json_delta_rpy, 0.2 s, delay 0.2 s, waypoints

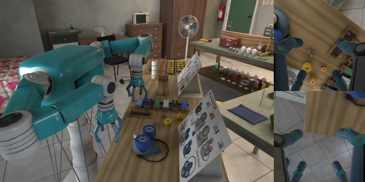R 337 -265 226, 0 1 -100, 85 -52 -1, 79, tips 0 -46 123, 47 0 123, 0 46 123, -46 0 123. L 350 108 205, -2 -1 -100, -99 15 1, 78, tips 0 46 123, 46 0 123, 0 -46 123, -46 0 123. Base. Camera 613 -804 707, -25 86 -44, 96 27 -2

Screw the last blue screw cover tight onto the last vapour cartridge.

{"done": true}
